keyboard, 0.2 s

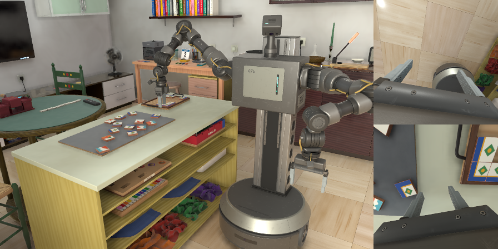R -171 568 1939, 0 100 0, 29 0 96, 61. L 468 689 1128, 0 100 0, -83 0 56, 110. Base. Camera 1375, -1 34 94, 100 3 0

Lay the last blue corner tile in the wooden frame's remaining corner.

R> a17 f5 s38 q2
